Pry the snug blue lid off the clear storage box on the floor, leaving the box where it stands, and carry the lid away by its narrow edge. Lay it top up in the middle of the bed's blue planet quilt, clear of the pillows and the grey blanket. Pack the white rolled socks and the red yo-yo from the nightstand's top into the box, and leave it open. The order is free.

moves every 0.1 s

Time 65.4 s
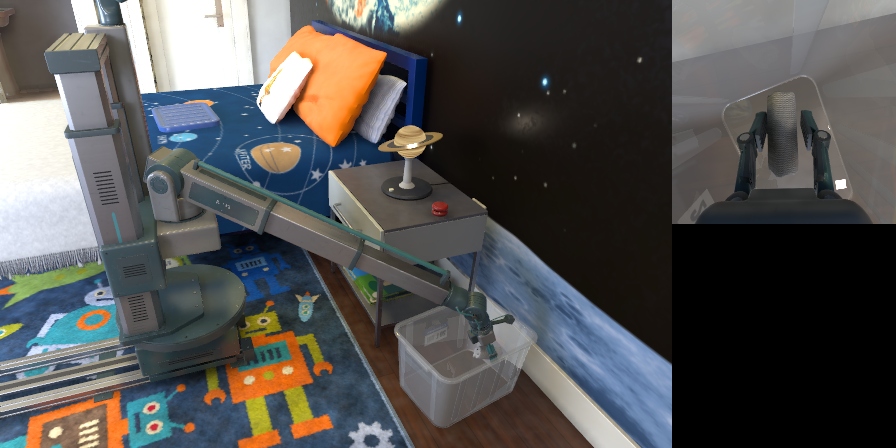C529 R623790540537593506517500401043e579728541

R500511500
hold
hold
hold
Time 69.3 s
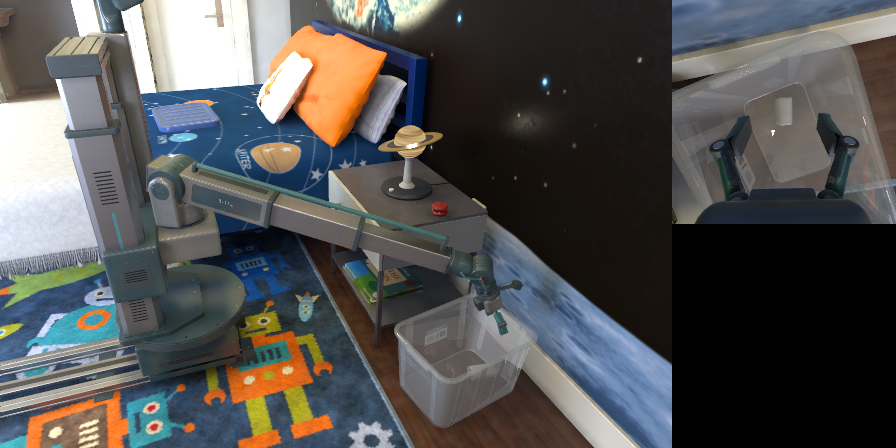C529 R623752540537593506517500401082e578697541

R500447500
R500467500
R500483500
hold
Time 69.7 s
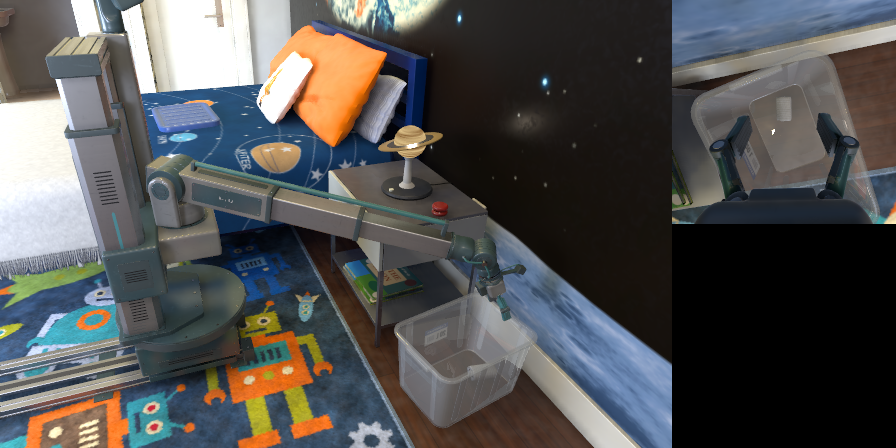C529 R623741540537593506517500401082e578684541

hold
hold
R496494504500500499500
R490485508500500497500
R481470515501499494500
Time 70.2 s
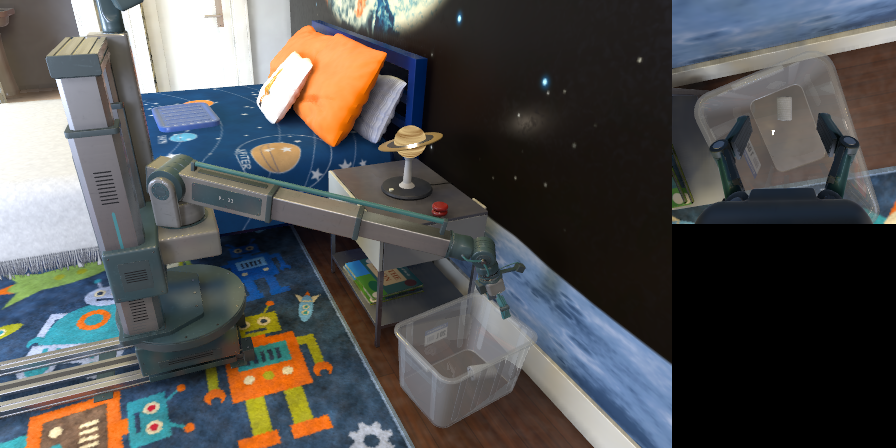C529 R622739541538592506517500401082e576682542

R473458521502498492503
R466449527502498491500
R462443530502498491500
R460440531502498492500
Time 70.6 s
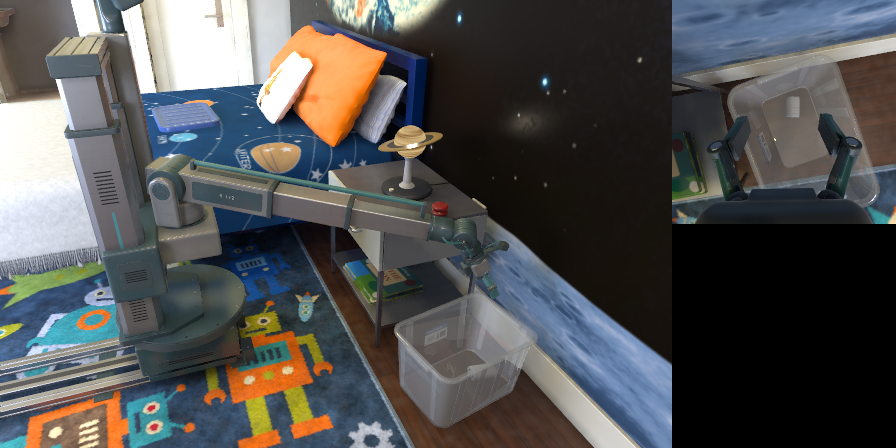C529 R612723549547588509519500402085e561670548

R460439530502497493500
R460439529501497494500
R460439529501497495500
R459440530501498496503
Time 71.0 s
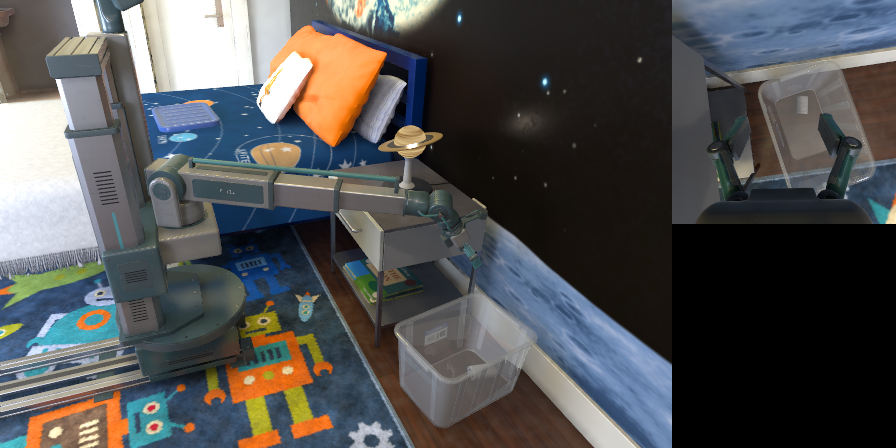C529 R598702559553584512522500402085e543653556

R460441532501498496500
R461444537501497497500
R462447541501497497500
R463452549501497498500
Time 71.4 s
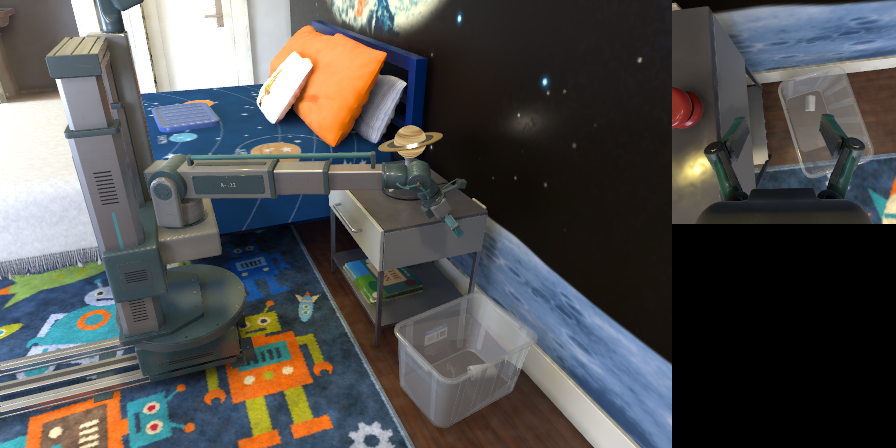C529 R585682571556582514525500403088e528637566

R465457554
R469464559501498499500
R474472560
R483486554500498500500
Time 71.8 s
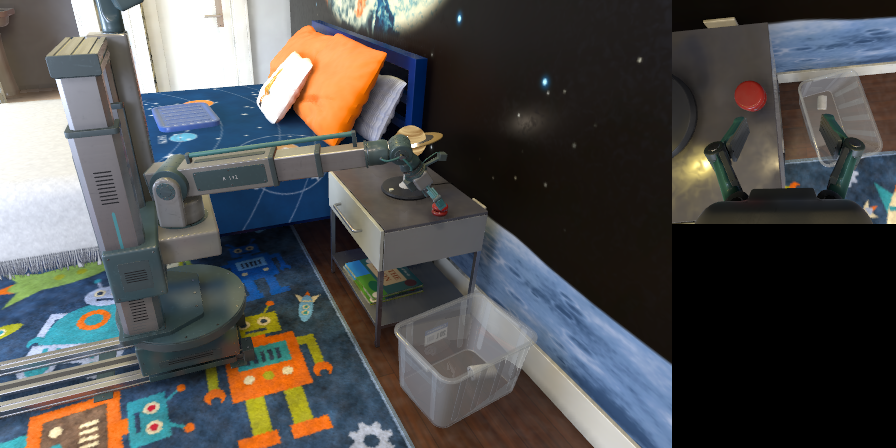C529 R574669591557581516527500404088e517627582

R493497544500498500500
R502507528
R506511516
R505509506
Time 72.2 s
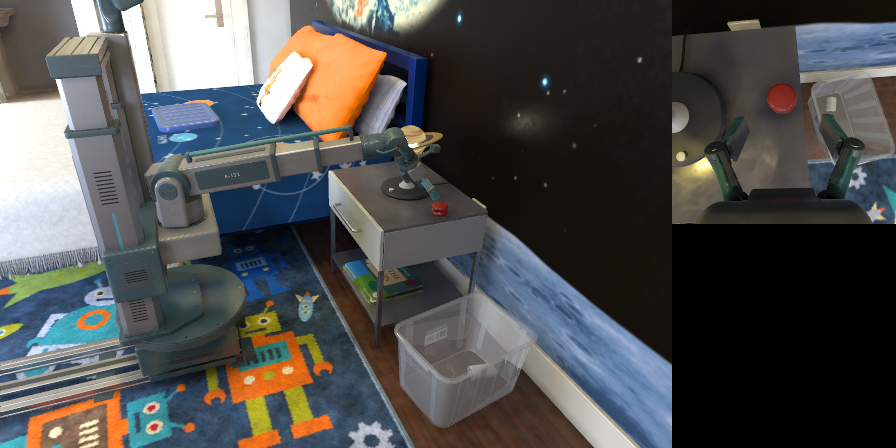C529 R573670602556581516528500404088e516627592

R503505502
hold
hold
hold
R504504501
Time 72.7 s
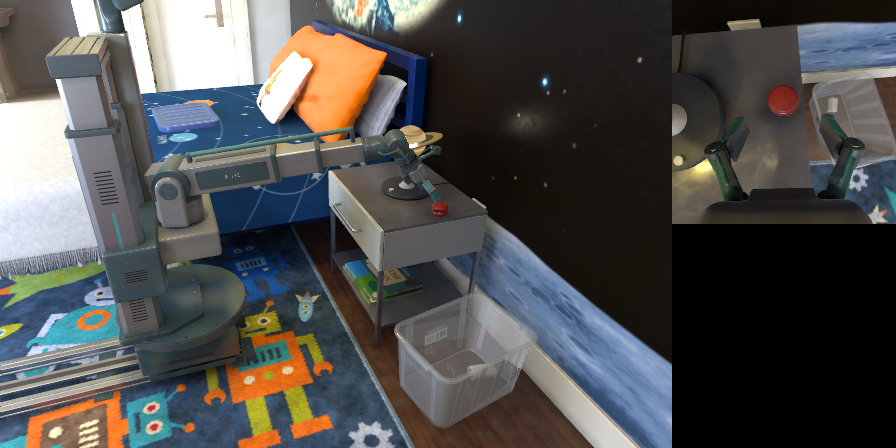C529 R574671603556581517528500404088e517628592

R508510503
R515518506
R519524507
R522528507
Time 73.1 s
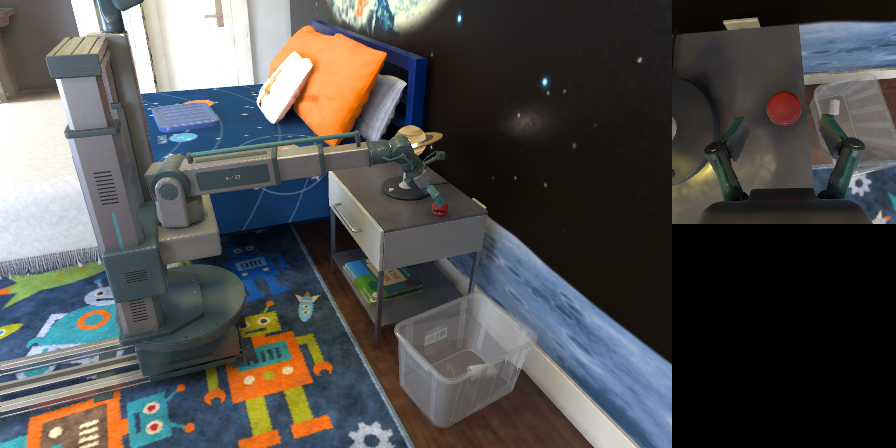C529 R579677605556581517528500404088e521632593

R520527506
R517525505
R514519504
R510515503
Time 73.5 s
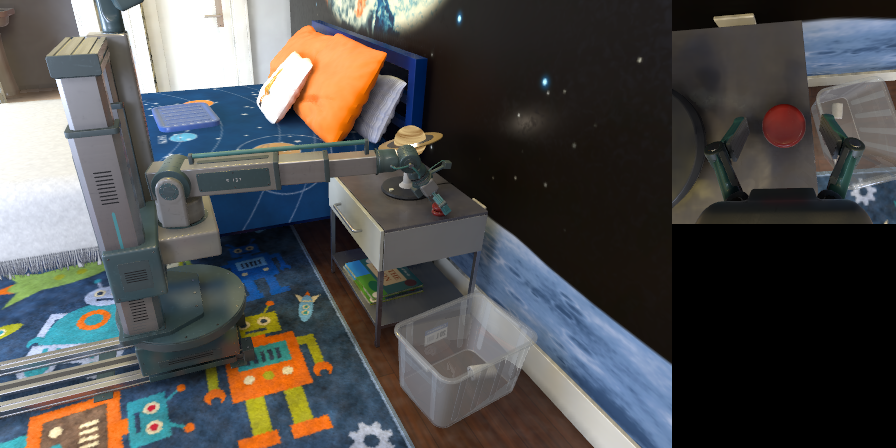C529 R585685606556581517528500404088e527640595

R507510502
hold
hold
hold
R500500500500500500460
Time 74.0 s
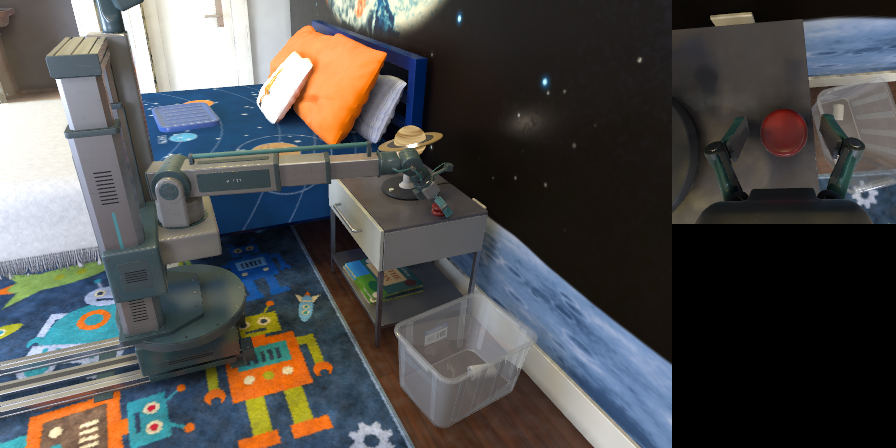C529 R586687607556581517528500404088e529642595

R500500500500500500460
R500500500500500500460
R500500500500500500466
hold
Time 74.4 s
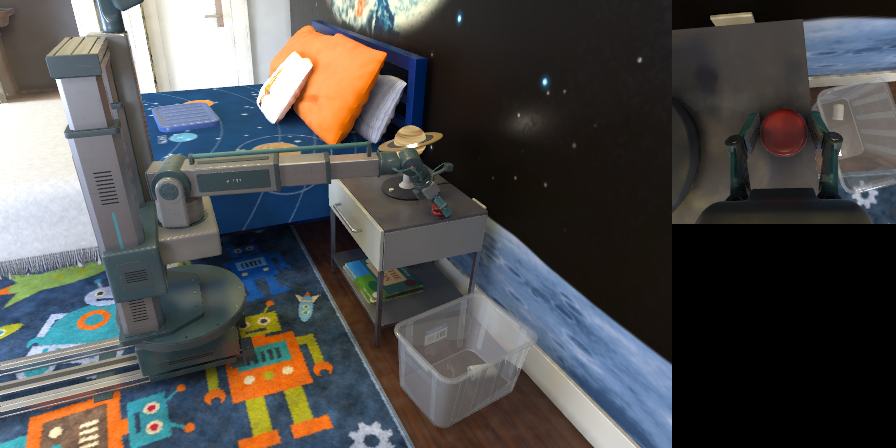C529 R586687607556581517528500404054e529642595

hold
hold
hold
R500500500500500500491
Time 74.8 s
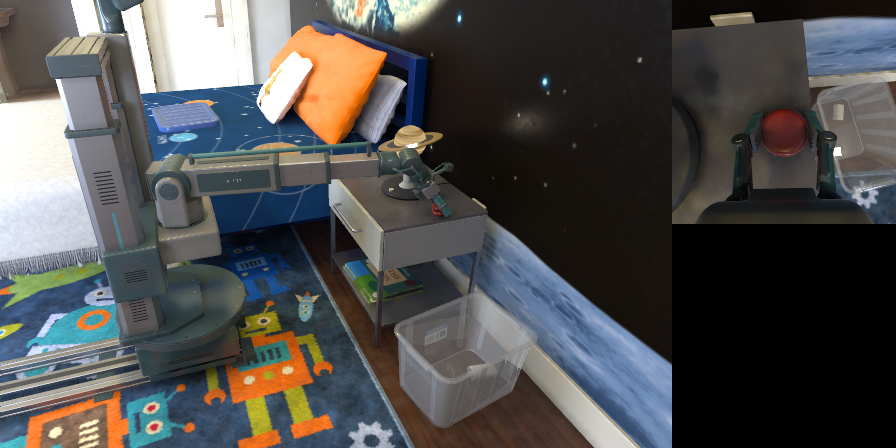C529 R586687607556581517528500404052e529642595

hold
hold
R500497500
R500493500
R498483498
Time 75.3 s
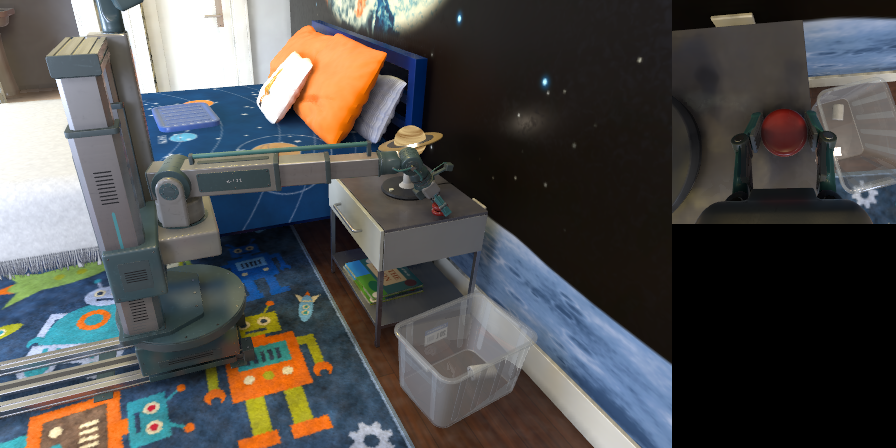C529 R586686607556581517528500404052e529641595

R497476493500501500500
R498470481500503501500
R501472467499504503500
R506481451499506504500
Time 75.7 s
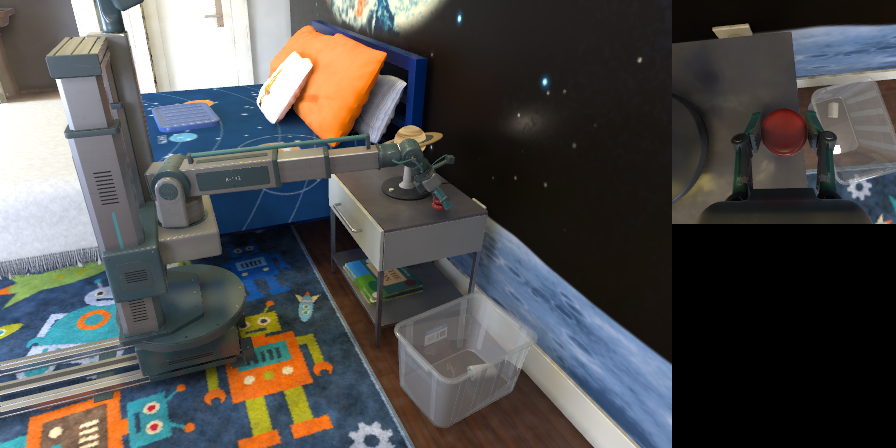C529 R585677602556582515526500403052e529633591

R510494439499508506500
R511511432499510507500
R511524432498511507500
R509537436498511507500
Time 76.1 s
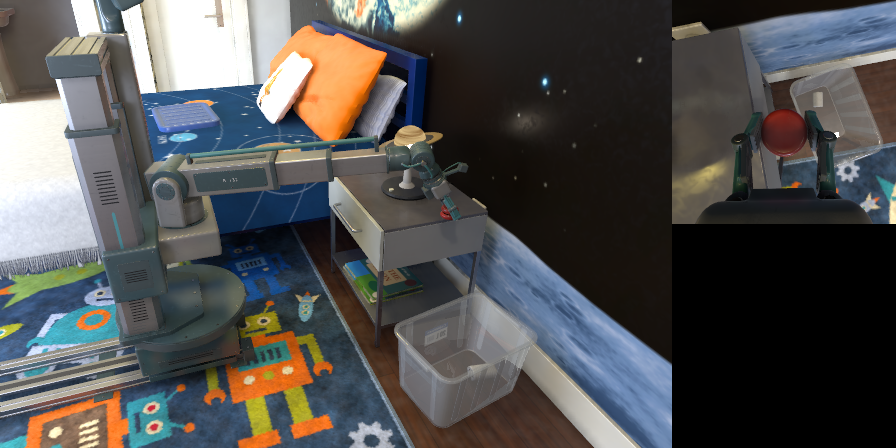C529 R588679580551586509516501401052e534632576

R508546441498510507500
R506553445499510508500
R505557448499510508500
R504559450499510509500
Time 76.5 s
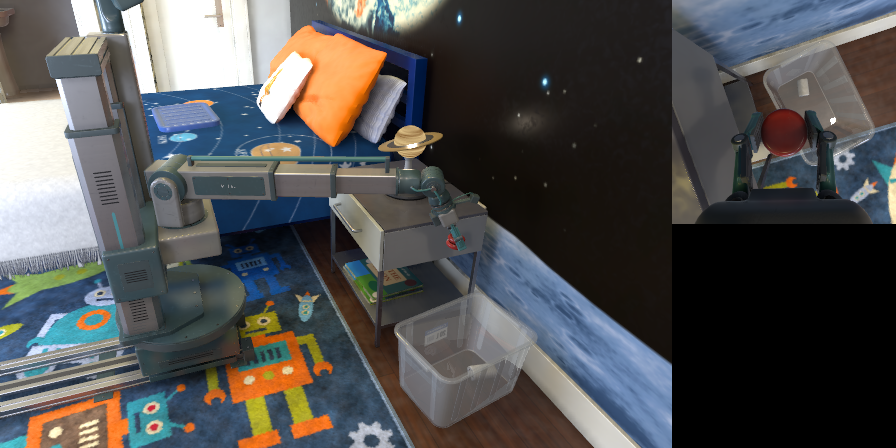C529 R591695561544590502504500400052e541645562

R504560451499509509500
R504560452500509509500
R504560452500509509500
R504559451501509510500
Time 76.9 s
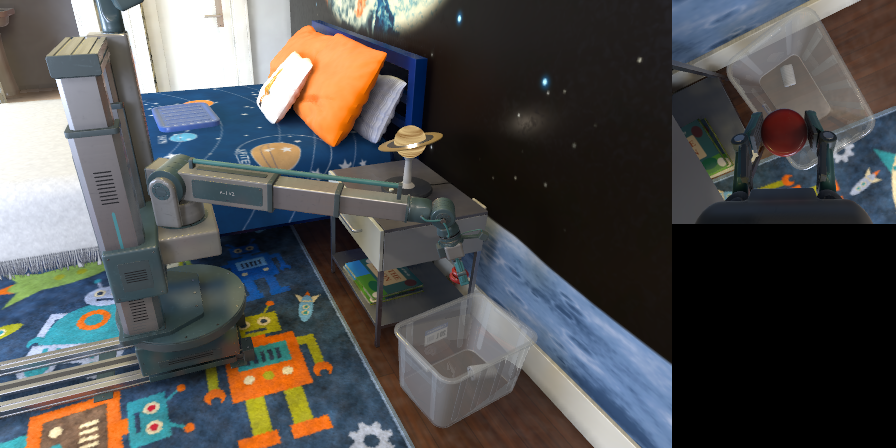C529 R592716544534594498493500400052e548661550

R504558451501509510500
R505555452501509510500
R505551456501509510500
R503541465501507508500
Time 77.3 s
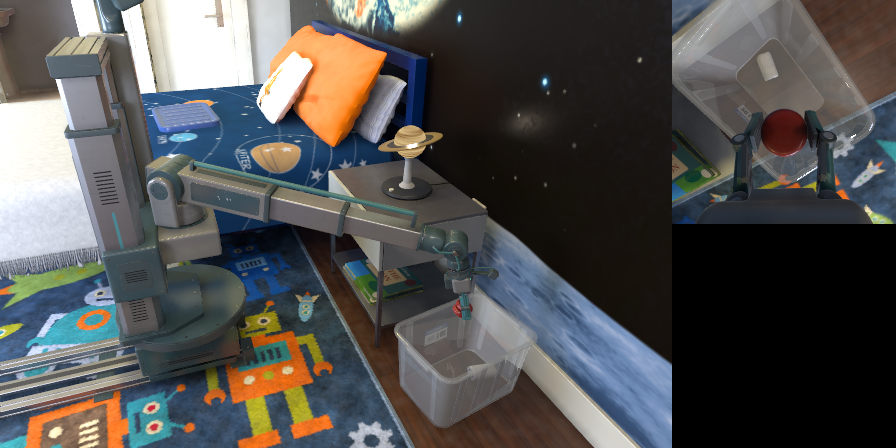C529 R593735528523597496483500402052e556676536

R502528475501505506500
R500515487
R500506494
hold
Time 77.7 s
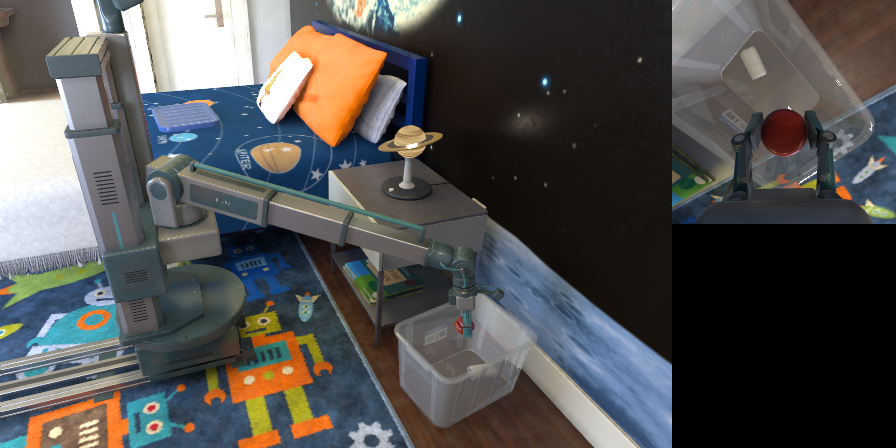C529 R593743521517598496478500402052e560682530

hold
R500510500
R500523500
R500542500
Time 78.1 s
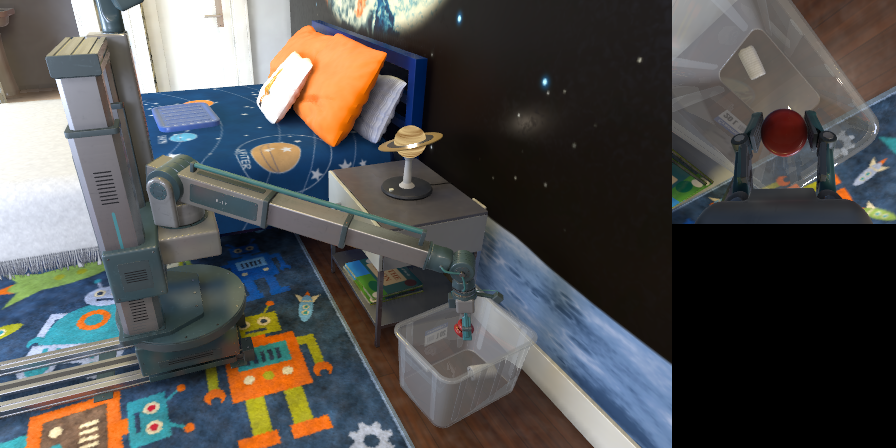C529 R593747521517598496478500402052e560685530

R500555500
R501563500
R500567500
R500567500
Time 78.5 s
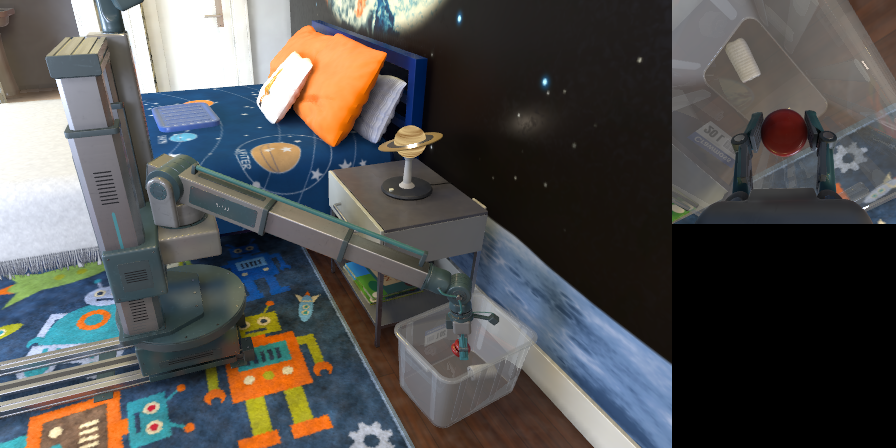C529 R594768521517598496478500402052e561703530

R500568500
R500567500
R500567501
R500565501
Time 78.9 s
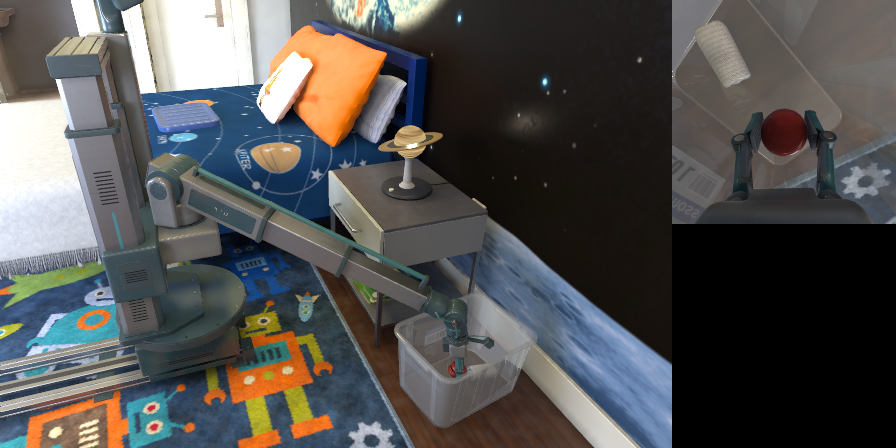C529 R594792521517598496478500402052e561724529

R500562500
R500552500
R499540500
R500525500
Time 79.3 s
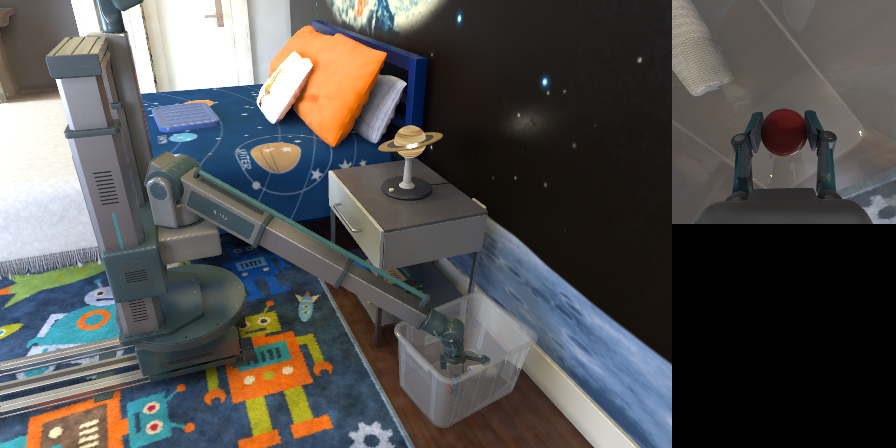C529 R594809521517598496478500402052e562741529

R499515500
R500507500
hold
hold
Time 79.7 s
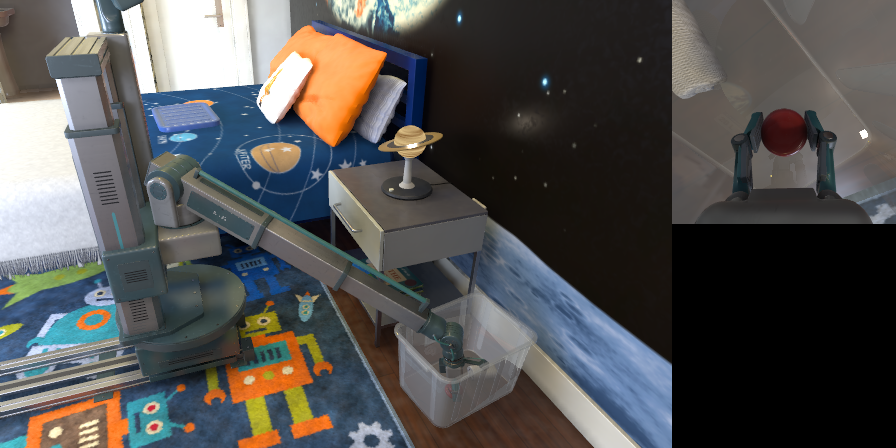C529 R593812521517598496478500402052e562744529

hold
R500500500500500500523
hold
hold
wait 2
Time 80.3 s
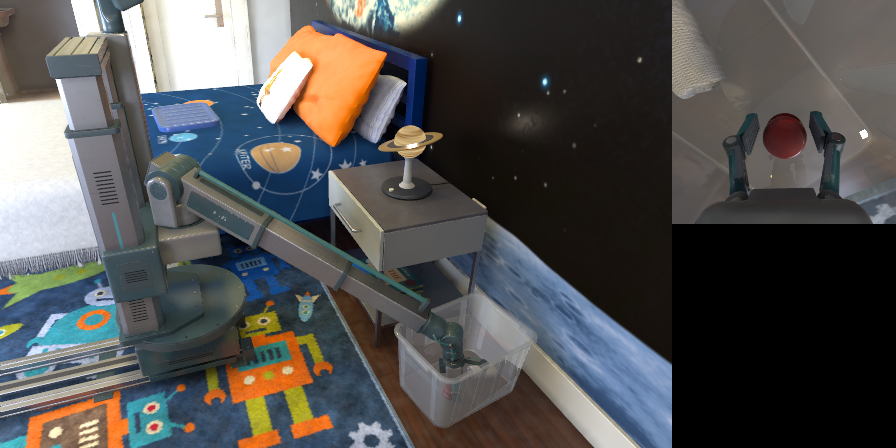C529 R593812521517598496478500402071e562745529

hold
R500499500
R500495500
R500488500
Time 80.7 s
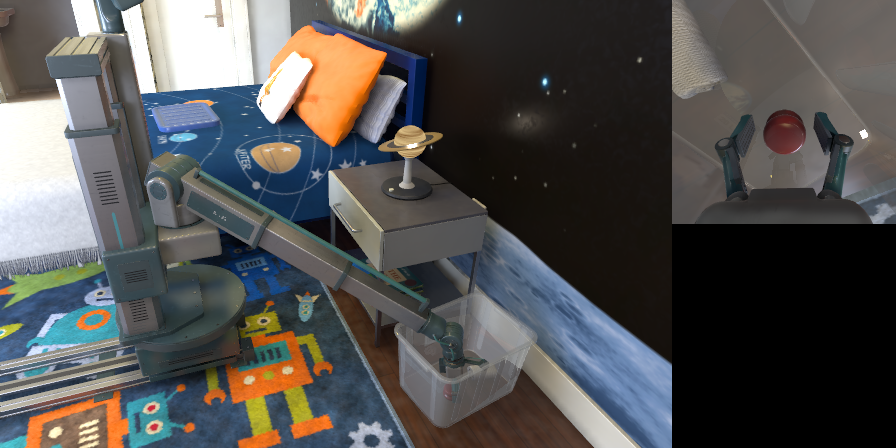C529 R593811521517598496478500402075e562744529

R500474500
R500459500
R500442500
R500430500
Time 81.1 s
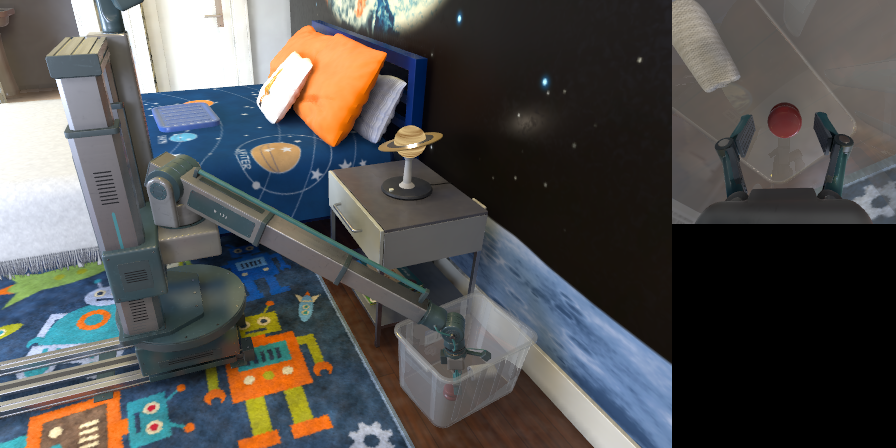C529 R593799521517598496478500402075e562733530

R500421500
R500419500
R500418500
R499419500
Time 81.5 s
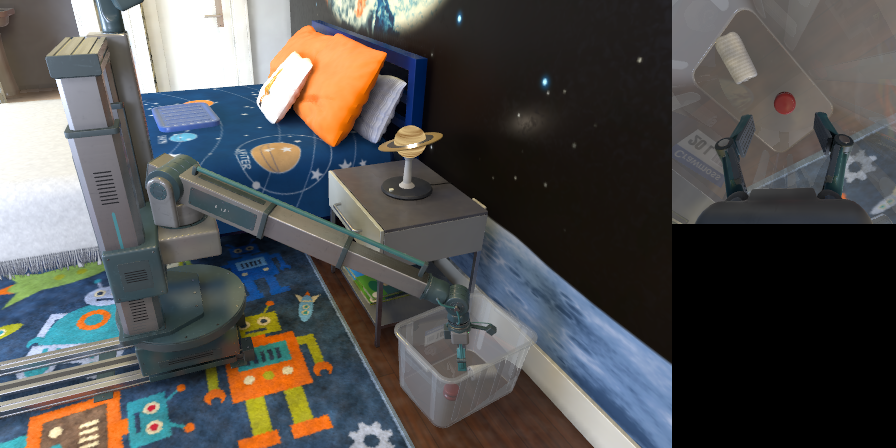C529 R594772521517598496478500402075e561709530

R497420501
R492424502
R478433505
R462443508
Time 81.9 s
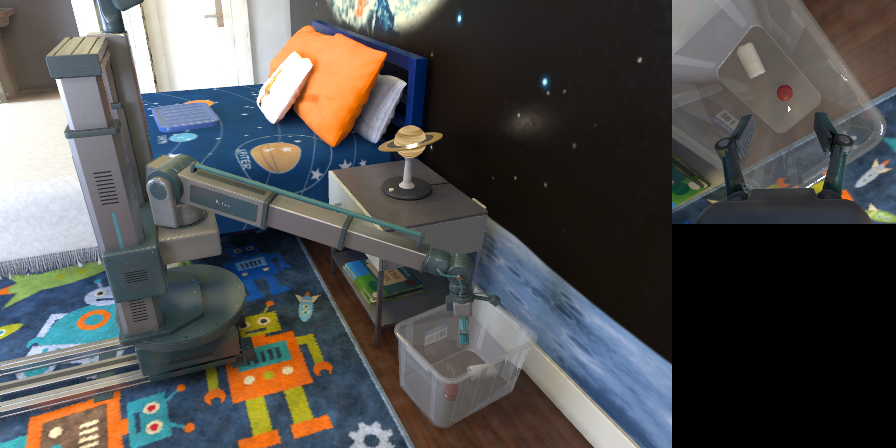C529 R591746522517598496478500402075e557685531

R446452511
R440459512
R447469511
R459478508
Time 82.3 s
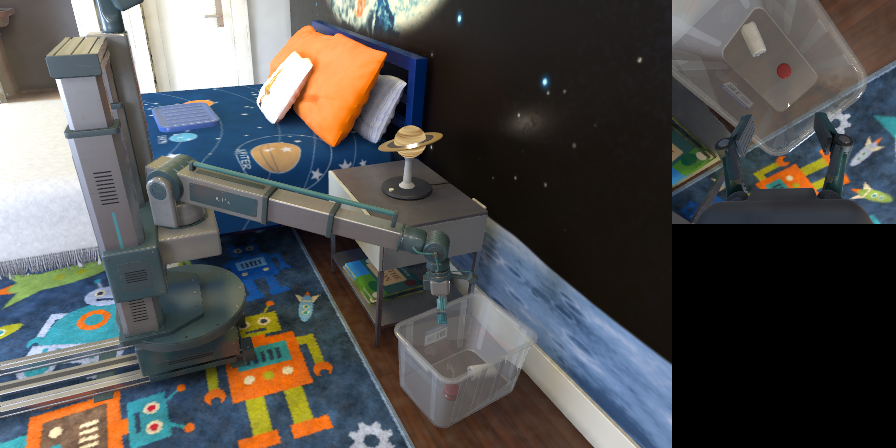C529 R572731526518598496478500402075e539672535

R477488505
hold
hold
hold
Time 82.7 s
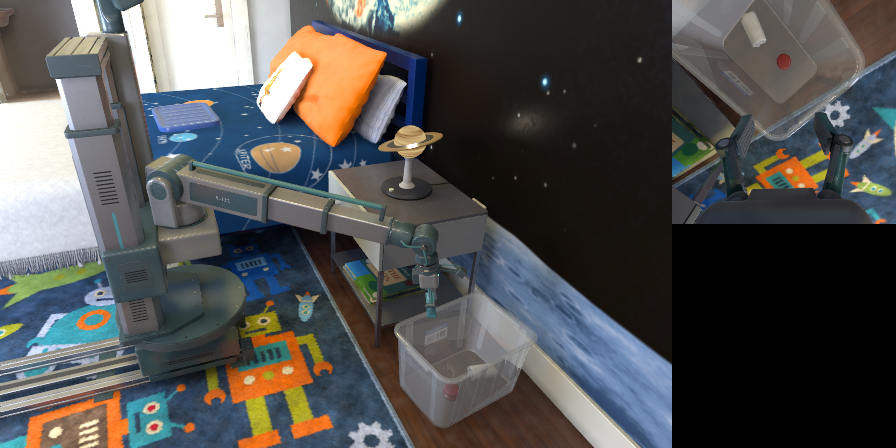C529 R567728527517598496478500402075e533669536

hold
hold
hold
hold
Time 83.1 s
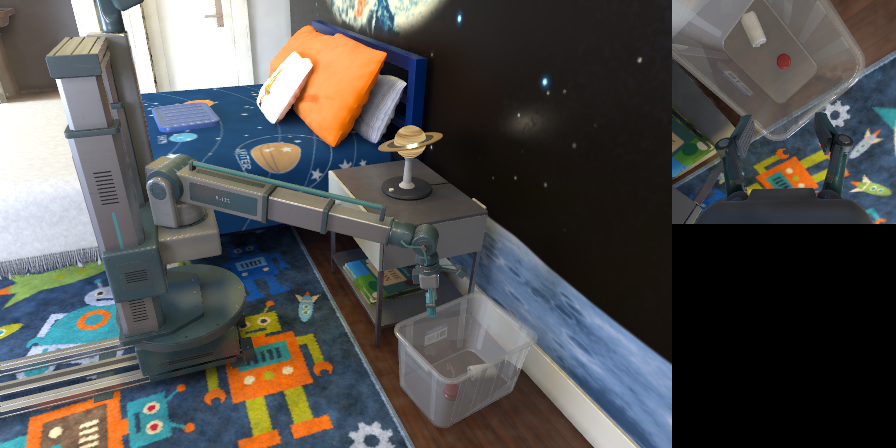C529 R567728527517598496478500402075e533669536

hold
hold
hold
hold
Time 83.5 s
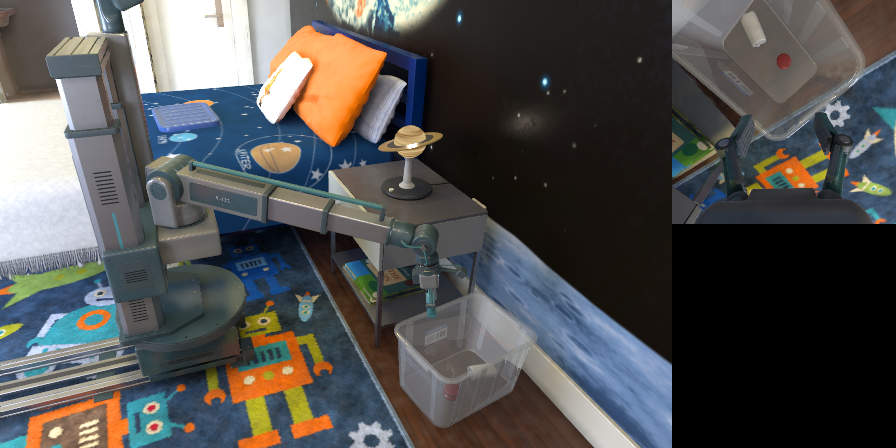C529 R567728527517598496478500402075e533669536

done
